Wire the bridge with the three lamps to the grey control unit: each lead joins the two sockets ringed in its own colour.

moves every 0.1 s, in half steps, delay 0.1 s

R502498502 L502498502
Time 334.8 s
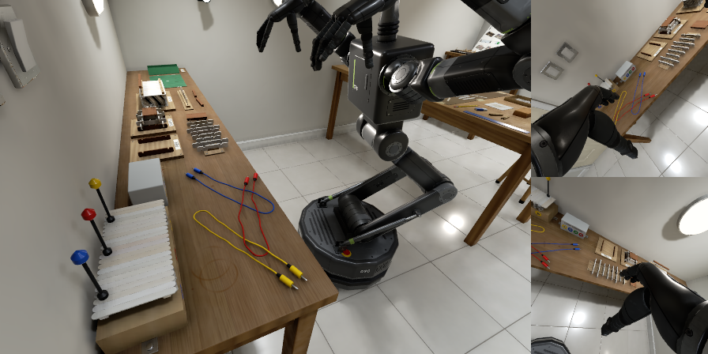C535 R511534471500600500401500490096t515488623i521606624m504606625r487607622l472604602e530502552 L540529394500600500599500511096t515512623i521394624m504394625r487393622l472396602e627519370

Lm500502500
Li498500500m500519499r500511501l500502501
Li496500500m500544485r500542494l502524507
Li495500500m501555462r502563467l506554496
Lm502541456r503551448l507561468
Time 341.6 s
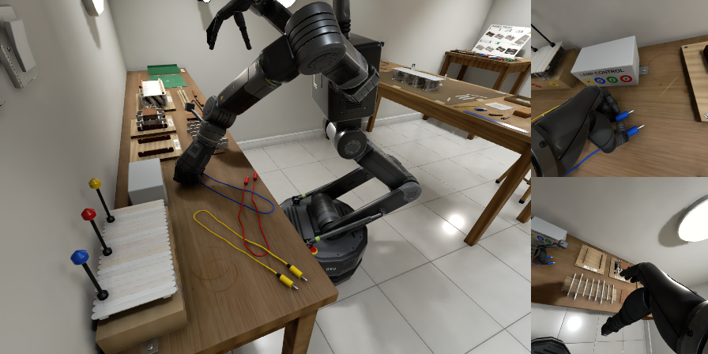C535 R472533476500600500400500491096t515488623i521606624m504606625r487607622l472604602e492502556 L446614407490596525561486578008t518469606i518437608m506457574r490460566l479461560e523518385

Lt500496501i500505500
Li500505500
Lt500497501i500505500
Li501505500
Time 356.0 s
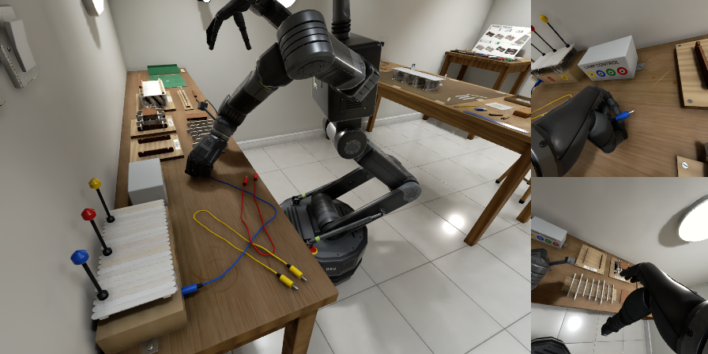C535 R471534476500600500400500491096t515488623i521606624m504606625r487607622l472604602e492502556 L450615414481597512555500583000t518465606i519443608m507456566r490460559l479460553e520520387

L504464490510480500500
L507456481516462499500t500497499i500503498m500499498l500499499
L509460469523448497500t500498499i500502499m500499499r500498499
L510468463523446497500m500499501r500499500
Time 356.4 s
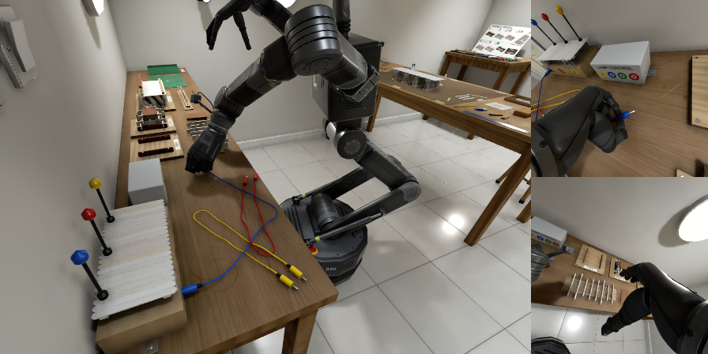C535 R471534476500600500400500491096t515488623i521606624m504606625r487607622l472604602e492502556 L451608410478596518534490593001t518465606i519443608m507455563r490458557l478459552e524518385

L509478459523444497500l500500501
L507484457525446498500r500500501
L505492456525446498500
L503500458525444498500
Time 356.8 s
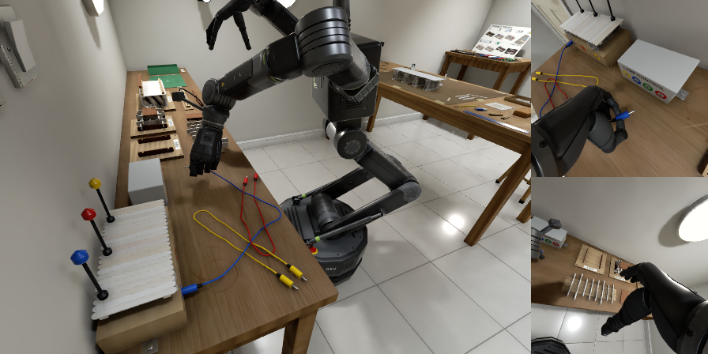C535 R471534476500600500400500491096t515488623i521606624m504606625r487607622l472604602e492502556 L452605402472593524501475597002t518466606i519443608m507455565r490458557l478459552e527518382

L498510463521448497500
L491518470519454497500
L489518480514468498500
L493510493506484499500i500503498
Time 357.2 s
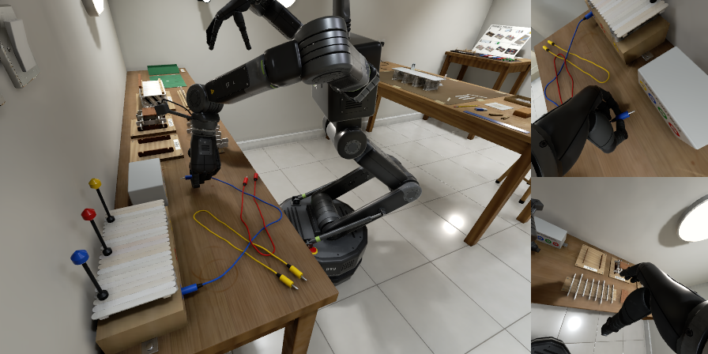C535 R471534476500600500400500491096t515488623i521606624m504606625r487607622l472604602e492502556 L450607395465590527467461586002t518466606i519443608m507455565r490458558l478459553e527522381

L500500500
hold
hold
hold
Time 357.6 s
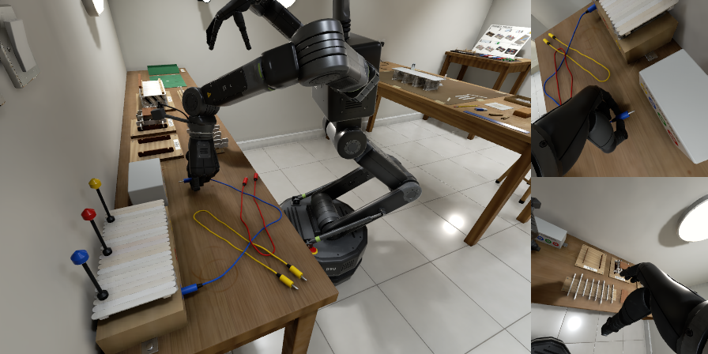C535 R471534476500600500400500491096t515488623i521606624m504606625r487607622l472604602e492502556 L450608394465589527464460584002t518466606i519443607m507455565r490458558l478459553e526523381

hold
L483498495499500504500
L463500488501500508500
L461500488
L473498492
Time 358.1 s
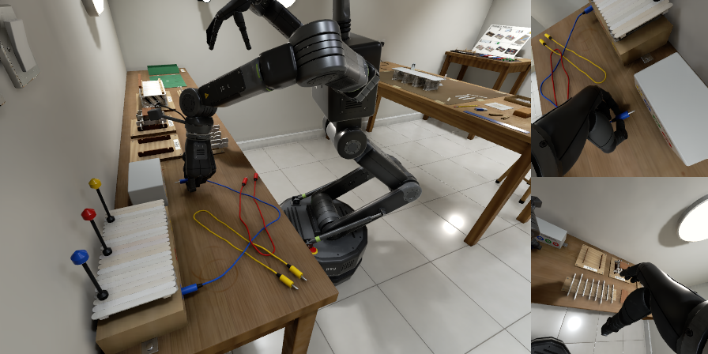C535 R471534476500600500400500491096t515488623i521606624m504606625r487607622l472604602e492502556 L446608393462589527465459584002t518466606i519443607m507455565r490458558l478459553e524523382

L485496496
L490496496
L492496497
L494496499
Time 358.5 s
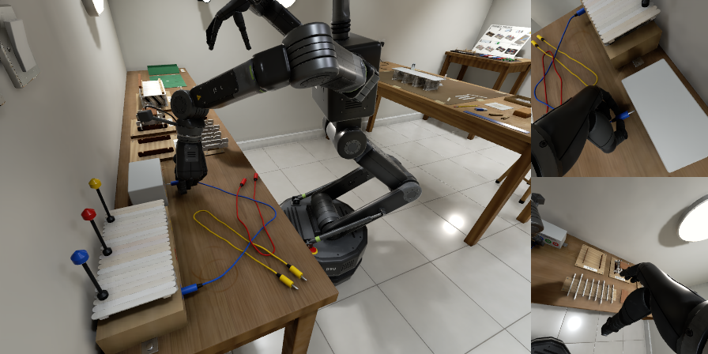C535 R471534476500600500400500491096t515488623i521606624m504606625r487607622l472604602e492502556 L442609391462588528465459584002t518466606i519443607m507455565r490458558l478459553e522524383

hold
hold
hold
hold
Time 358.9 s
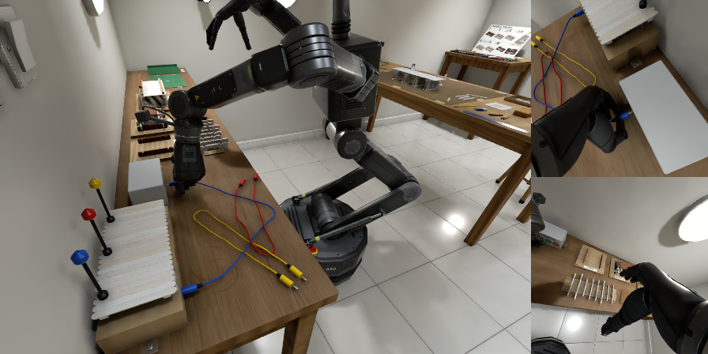C535 R471534476500600500400500491096t515488623i521606624m504606625r487607622l472604602e492502556 L441609391462588528465459584002t518466606i519443607m507455565r490458558l478459553e521525384

hold
hold
L502496502
hold
hold
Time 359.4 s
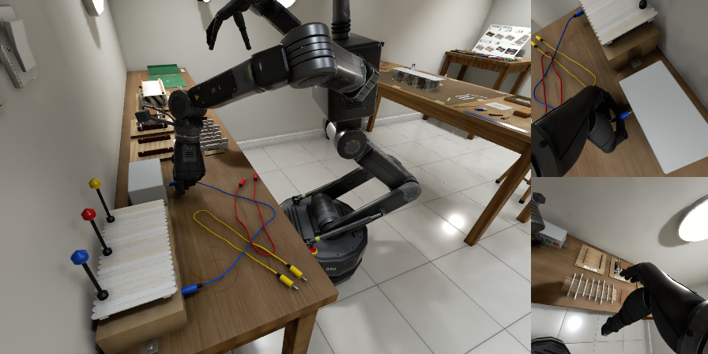C535 R471534476500600500400500491096t515488623i521606624m504606625r487607622l472604602e492502556 L441609391461588527465459584002t518466606i519443607m507455565r490458558l478459553e521524384

L498496502t501496498i501504499m500501501
L495496503t501492496i501507497
L491496503t502489495i502510495m499500500
L490496500t502487493i503512493m500499499r500499499l501500499
L488494498t502485492i503515491m500499498
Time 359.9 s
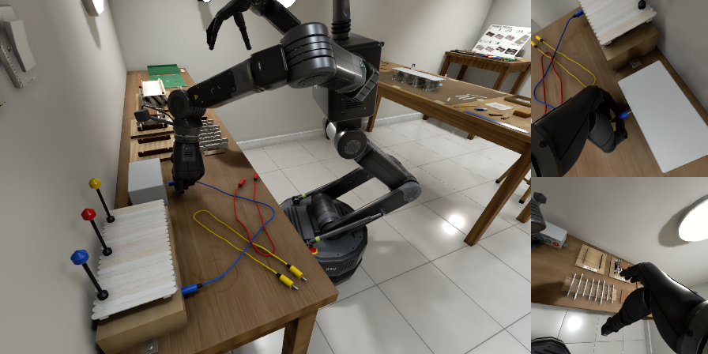C535 R471534476500600500400500491096t515488623i521606624m504606625r487607622l472604602e492502556 L440608391461588527465459584000t518464605i519443608m506456565r490458558l478459553e520525384

L486494498t503484490i504517489l500499499
L484496498t503482489i504518487r499500499
L482496497t504480487i505520485m500500499
L480494497t504479487i505521485
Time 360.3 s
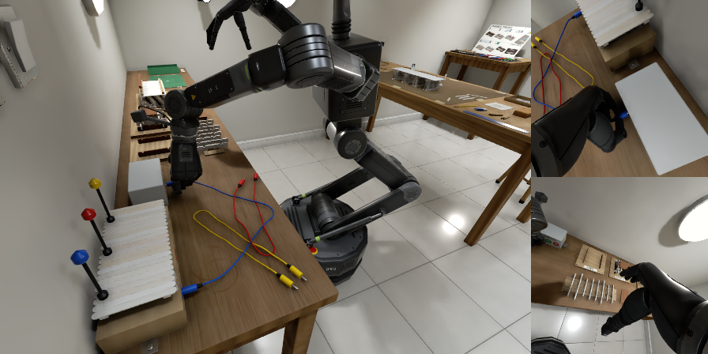C535 R472534476500600500400500491096t515488623i521606624m504606625r487607622l472604602e492502556 L439609390462588527465459584000t517463605i519443607m506455563r490457557l478458551e519525385

L479494495
L481494495500502502500
hold
L492494501
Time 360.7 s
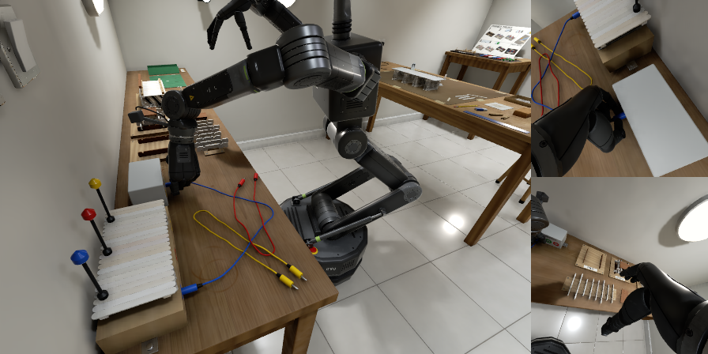C535 R472533476500600500400500491096t515488623i521606624m504606625r487607622l472604602e492502556 L437609390462588527465459584000t515463605i519443608m507455563r489457556l478458551e518526386

L500494502
hold
hold
L498494502
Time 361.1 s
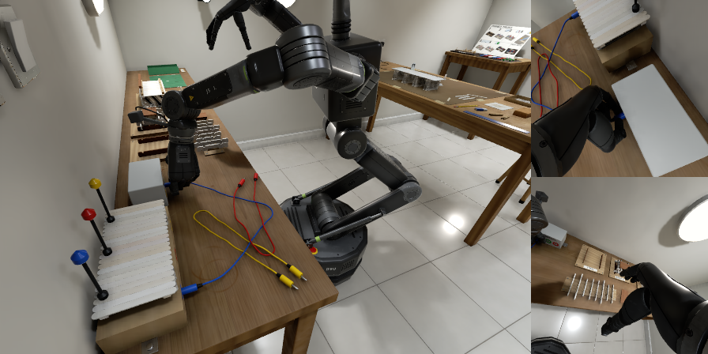C535 R471534476500600500400500492096t515488623i521606624m504606625r487607622l472604602e492502556 L437609390462588527465459584000t516463605i519443607m507455563r489457556l478458551e518525385

hold
hold
Lt502489494i502512493
Lt499500500i500501500
Lt500501500i499500500
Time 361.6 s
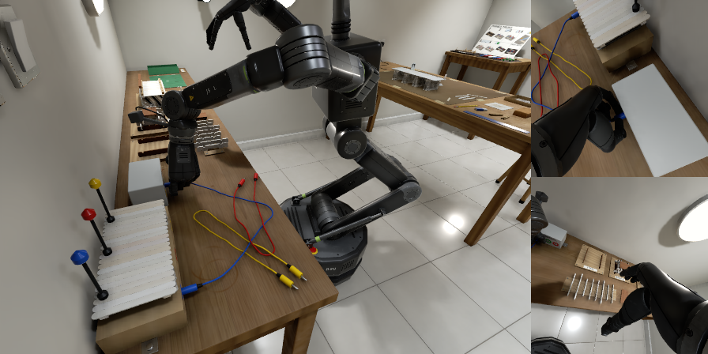C535 R471534476500600500400500491096t515488623i521606624m504606625r487607622l472604602e492502556 L438609390462588527465459584000t516464605i523443609m507455563r489457556l478458551e518525385

Lt500501500i496499499
Lt501502500i499499499
Lt500503500i499498499
Lt501505500i499495499m500501504r500500502l501502502
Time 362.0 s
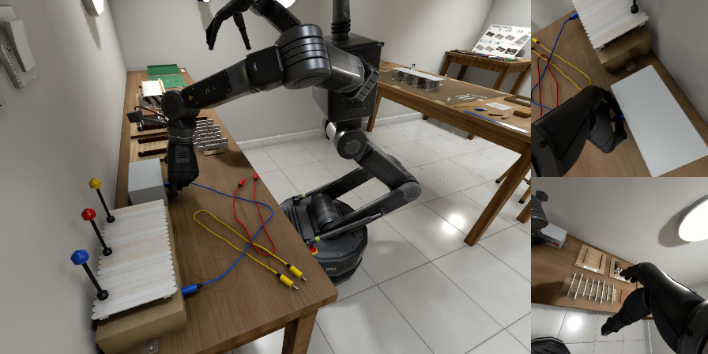C535 R471534476500600500400500491096t515488623i521606624m504606625r487607622l472604602e492502556 L437608389462588528466459584003t516466605i519441608m507455563r489457556l478458551e518525385

Li498495499m500501506r501503504l500501503
Lt501502501i499497500m500500506r500502506l501502505
Lt501500501m500500506r500501503l500501503
L506488499i500501501m500500505r500500502
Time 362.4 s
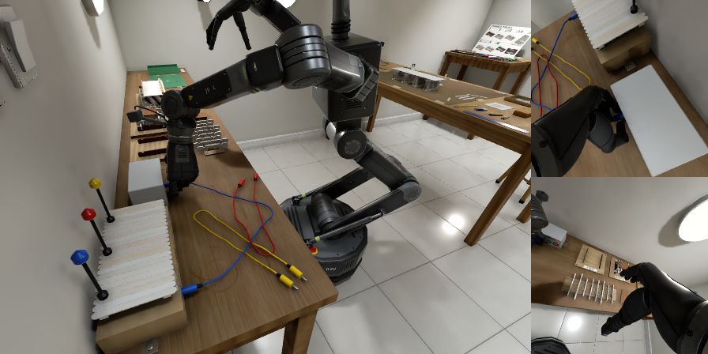C535 R471534476500600500400500491096t515488623i521606624m504606625r487607622l472604602e492502556 L437608390462588528466459584009t517470606i518436607m507456570r490459562l478460556e518525385

L513472494i500501500m500501504r500500502l500500502
L525460494498504502500m500500502
L541460498498512502500m500500502r500500502
L548468504495526503500r500500502l501500502e558494465
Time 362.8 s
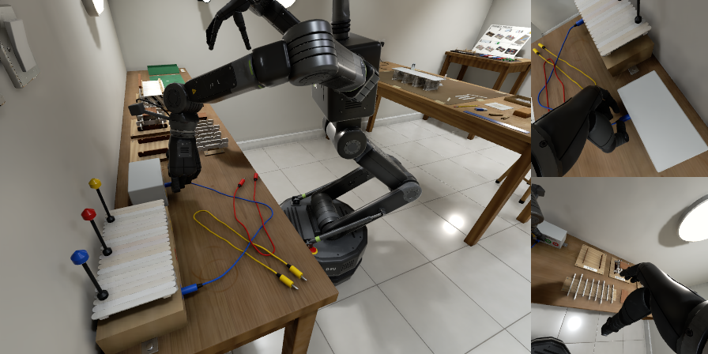C535 R471534476500600500400500491096t515488623i521606624m504606625r487607622l472604602e492502556 L441602388462588528469459586008t517469606i518436608m507456574r490459564l478460558e524522382

L546476505491542505500r500500502
L542482505491552507500
L540486506491554509500
L541486509491556509500l500501500
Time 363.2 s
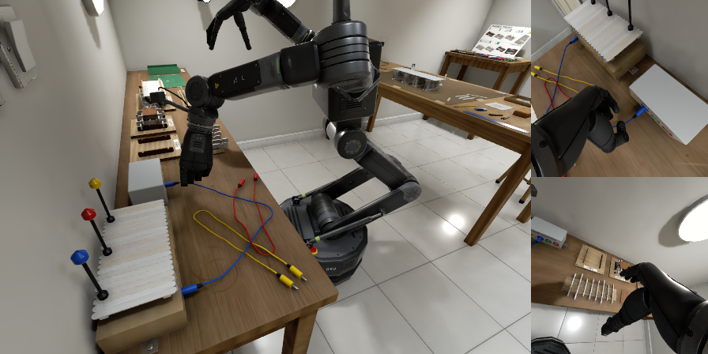C535 R471534476500600500400500491096t515488623i521606624m504606625r487607622l472604602e492502556 L450599389468588535501464593008t517469606i518436608m507456574r490459566l479460559e538524374

L543488509489554508500
L543490509489554508500
L543492509491554509500
L543492511491556507500
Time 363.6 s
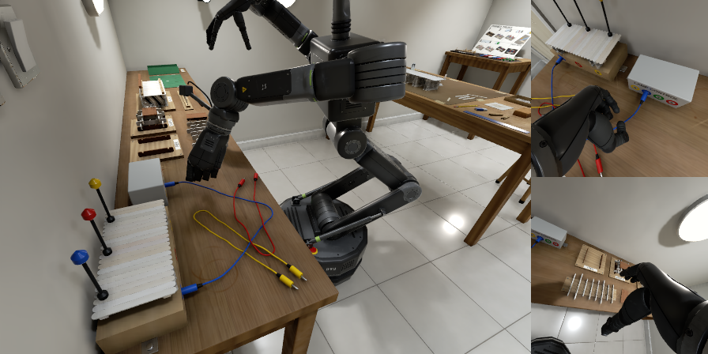C535 R471534476500600500400500491096t515488623i521606624m504606625r487607622l472604602e492502556 L459597391477589539539472588008t517469606i518436608m507456574r490460566l478461559e553531368

L545496511489556506500
L543498511489556508500
L541500510491554509500
L541500510491556509500
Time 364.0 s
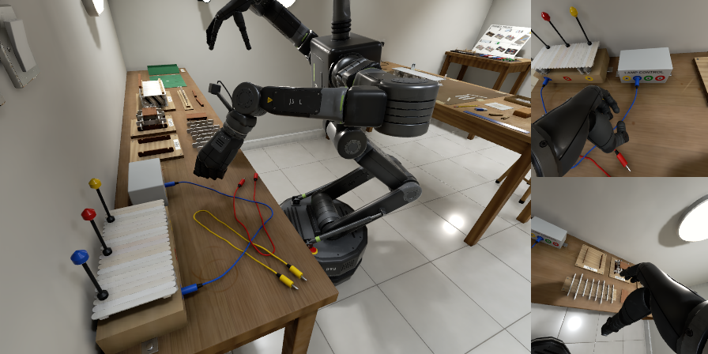C535 R471534476500600500400500491096t515488623i521606624m504606625r487607622l472604602e492502556 L468597392487591539571481568008t517469606i518436608m507456574r490460566l478461559e567545364

L541502512489556508500
L537504510489556508500
L535506512489556506500
L531508509489556506500e527542508
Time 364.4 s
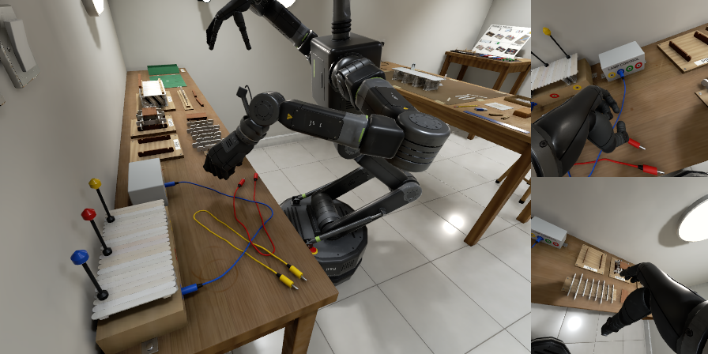C535 R471534476500600500400500491096t515488623i521606624m504606625r487607622l472604602e492502556 L476598394497594535593490536008t517469606i518436608m507456574r490460566l478461559e576561365

L529510509491556509500e525530508
L525514508491554509500e517524507
L521514509489554508500
L517518509489554506500
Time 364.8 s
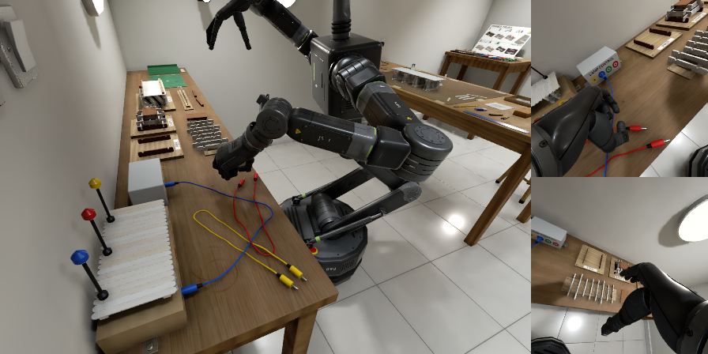C535 R471534476500600500400500492096t515488623i521606624m504606625r487607622l472604602e492502556 L481601395503596529600496503008t517469606i518436608m507456574r490460566l478461559e579565366

L511520506491550507500
L508518503493538505500
L504508503495520503500
L502500502
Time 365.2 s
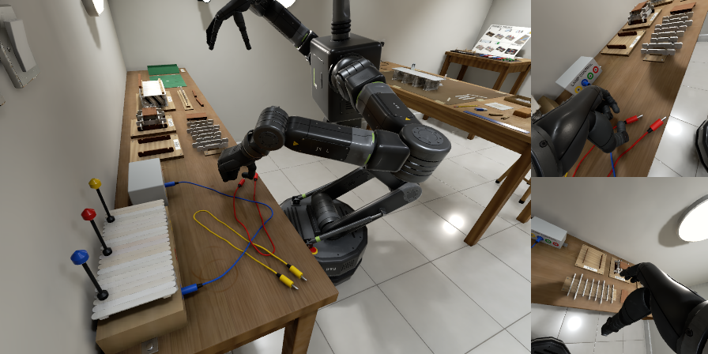C535 R471534476500600500400500491096t515488623i521606624m504606625r487607622l472604602e492502556 L483605395507597522596499472008t517469606i518436608m507456574r490460566l478461559e579566366

hold
hold
L504516511500504502500
L505536519500510502500
L505542517
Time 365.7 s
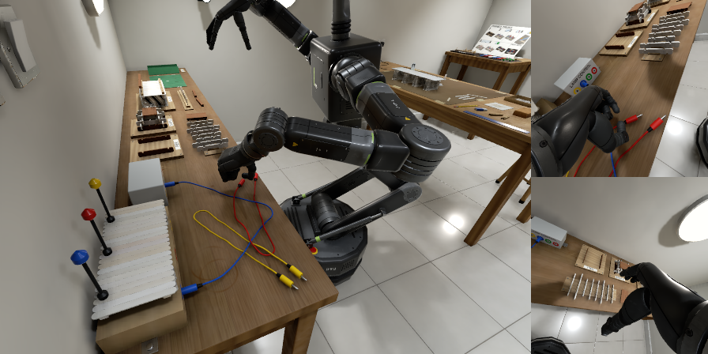C535 R471534476500600500400500491096t515488623i521606624m504606625r487607622l472604602e492502556 L483607397507597521595500470008t517469606i518436608m507456574r490460566l478461559e579566366

L503532509
L502524502
L502516502
L502508502
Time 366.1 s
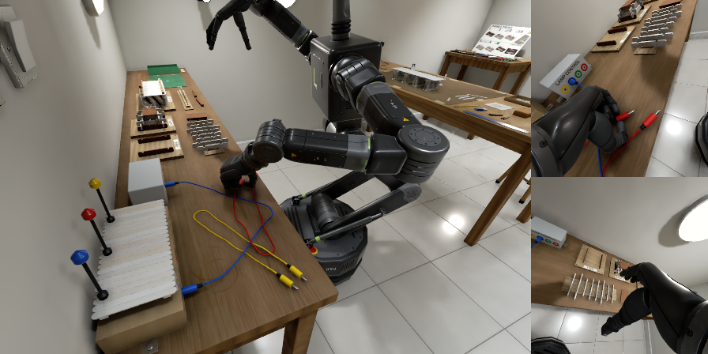C535 R471534476500600500400500491096t515488623i521606624m504606625r487607622l472604602e492502556 L483614398507597521595500468008t517469606i518436608m507456574r490460566l478461559e579566366

hold
Lt500498500i500503500
Lt500495500i500505500
hold
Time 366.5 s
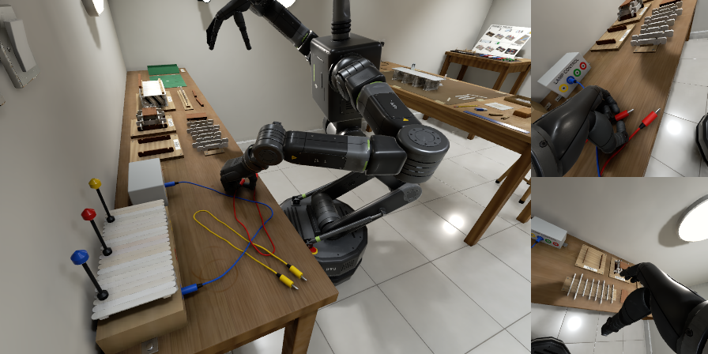C535 R471534476500600500400500491096t515488623i521606624m504606625r487607622l472604602e492502556 L484615398507597521595500468007t517469606i518438608m507456574r490460566l478461559e579566366

Li501505500
Li501505500
Lt500502499i500501499m500500499
Lt500498498i500503498m500500497r500500498l501499498
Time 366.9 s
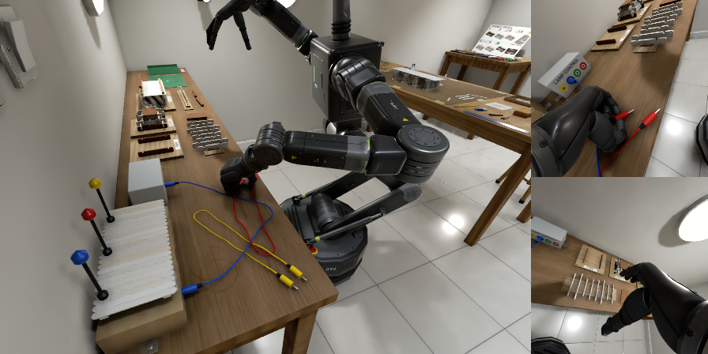C535 R471534476500600500400500491096t515488623i521606624m504606625r487607622l472604602e492502556 L483615398507597521595500468002t517466606i519442608m507456574r490460566l478461559e579566366

Lt501495496i501505496r500500497
Lt501494497m500500497l501499497
Lt501493498i501506498m500500497r500500497
Lt501495499m500500497r500500497l500500498
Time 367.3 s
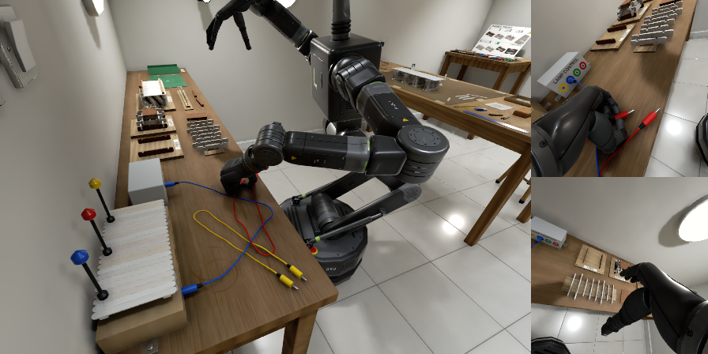C535 R471534476500600500400500491096t515488623i521606624m504606625r487607622l472604602e492502556 L484615398507597521595500468000t518465605i519443607m507456570r490460562l479460556e579566366

Lt500498500i500503500m500500497l500500498
Lt500499500m500500497r500500497l500500498
Li500502499m500500497l500499498
L502490500t501496498i501503498m500500497r500499498l500499498
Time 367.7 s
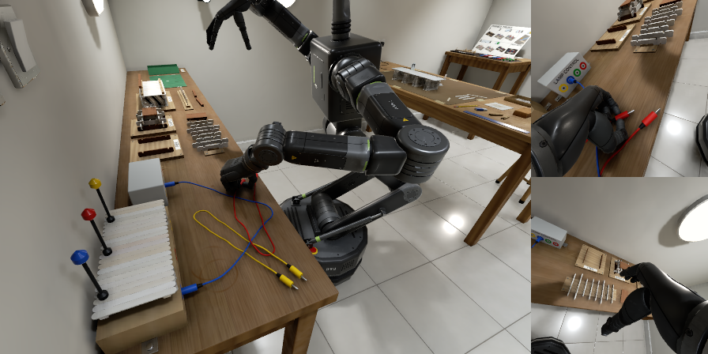C535 R471534476500600500400500491096t515488623i521606624m504606625r487607622l472604602e492502556 L484615398507597521595500468001t518465606i518443608m507456567r490460560l479460554e579566366

L501476496t500497499i500503499m500500497r500499498l500499498
L500466488502486498500t500498499i500502499m500499499r500499499
L501462480502464498500r500499499
L503466470503446496500t501497499i501504499
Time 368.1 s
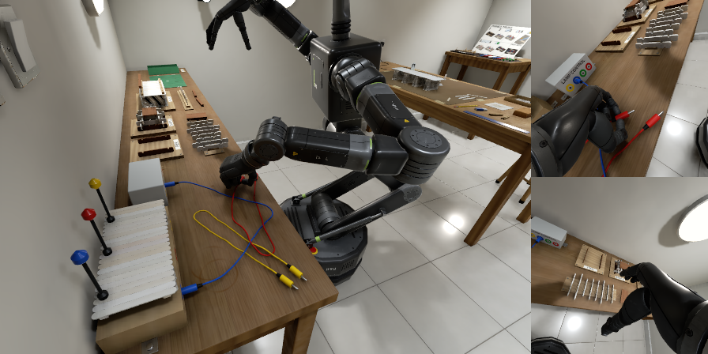C535 R471534476500600500400500491096t515488623i521606624m504606625r487607622l472604602e492502556 L483610396505597523598500478001t518465606i518443608m507455564r490459558l478459552e581569367

L502470462503440496500t501496499i501504498l500500501
L501474456505440497500i501505498l501500500e519510507
L500476451505438497500t501494498i501505497m500500499r500499499e515504504
L501478445505438495500t500495498l500499499e508504503
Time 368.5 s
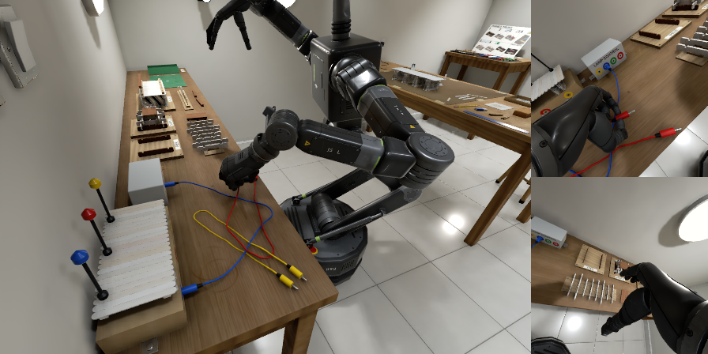C535 R471534476500600500400500491096t515488623i521606624m504606625r487607622l472604602e492502556 L483605386497596527598497521001t518465606i519443608m507455564r490458557l479459552e585572369

L499482441503438494500t500496498i500504498e500500500
L497484439503440496500
L498488437503440496500t501495498i501505498
L496490437505440497500i501504498m500500499
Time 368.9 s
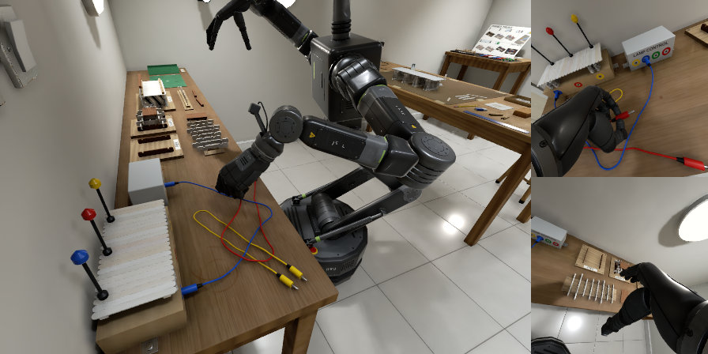C535 R471534476500600500400500491096t515488623i521606624m504606625r487607622l472604602e492502556 L482602374488596526580493560001t518465606i518443608m507455564r490457557l478458551e584572368

L496494435505440497500t501497499
L496496435503440496500i500503498m500500501r500500501l501501501
L494498434503440494500
L494500438503440494500t500496498
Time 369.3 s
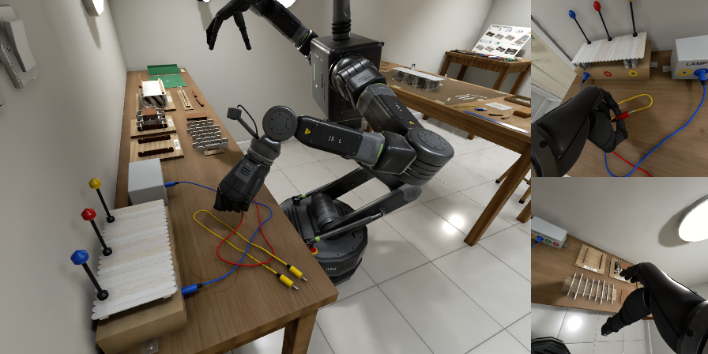C535 R471534476500600500400500491096t515488623i521606624m504606625r487607622l472604602e492502556 L481601359481595523547489587001t518465606i518443608m507455564r490457557l479459552e580566366

L491502440503438496500
L491504444503440496500
L492508448505440497500m500500501
L491510454505438497500t501497499
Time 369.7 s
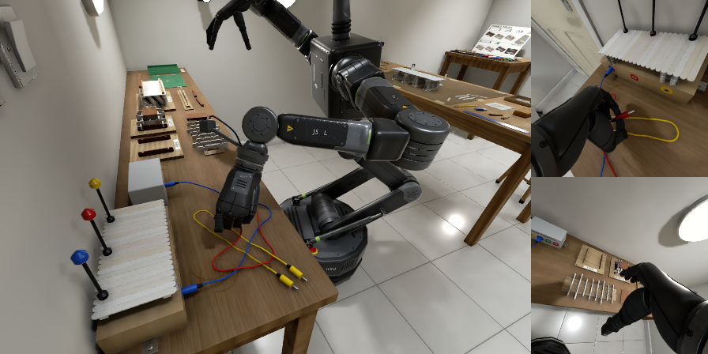C535 R471534476500600500400500491096t515488623i521606624m504606625r487607622l472604602e492502556 L478603347475595516506485599001t518465606i518443608m507455565r490457558l479459552e572553364

L488512460503438496500e429412501
L485512465503444496500i501504498e422422510
L482520471503454496500t500497499e423444514
L485516479502470498500
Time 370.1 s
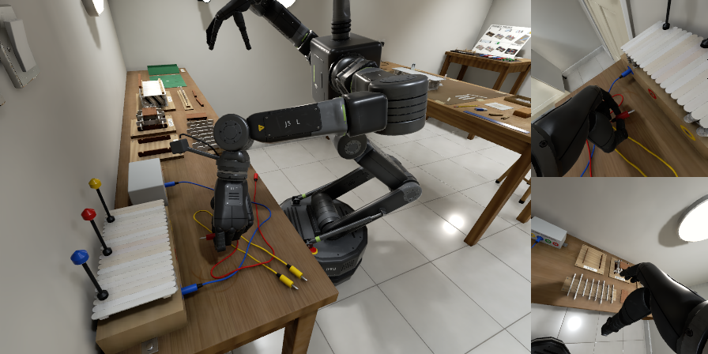C535 R471534476500600500400500491096t515488623i521606624m504606625r487607622l472604602e492502556 L475607339473596508467483593001t518465606i519443608m507455565r490457558l479459552e556537366

L493508493500486500500m500500499
hold
hold
Lm500500501
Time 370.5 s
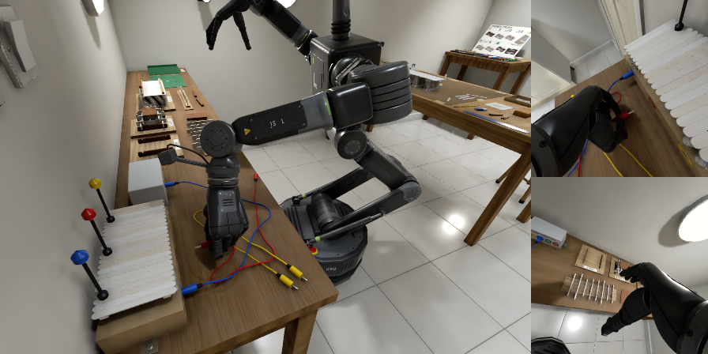C535 R471534476500600500400500491096t515488623i521606624m504606625r487607622l472604602e492502556 L474608338472596506461483591001t518465606i519443608m507455564r490457558l479459552e553535367

hold
L494498499
L475500490500502502500
L464500486499502504500
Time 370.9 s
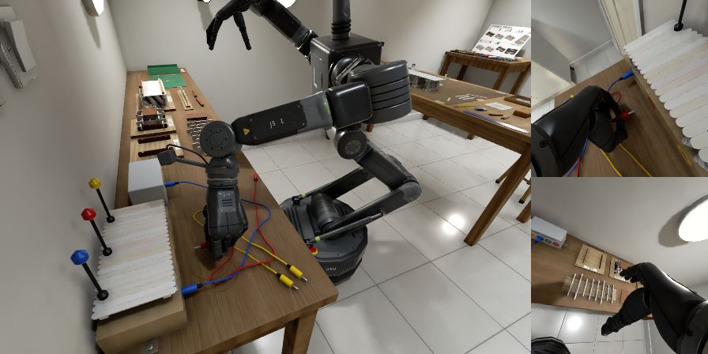C535 R471534476500600500400500491096t515488623i521606624m504606625r487607622l472604602e492502556 L472609337472596507462483591001t518465606i519443608m507455565r490457558l479459552e551535367

L466498486
L477496492
L485496496
L490496496
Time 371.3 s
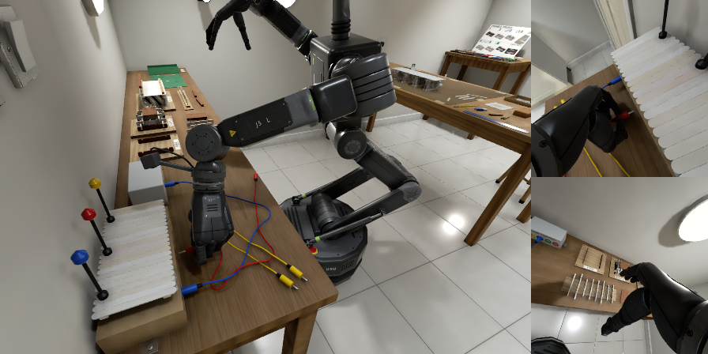C535 R471534476500600500400500492096t515488623i521606624m504606625r487607622l472604602e492502556 L466609335471596507463482591001t518465606i519443608m507455565r490457558l479459552e545533369

L492496497
hold
hold
L500496502
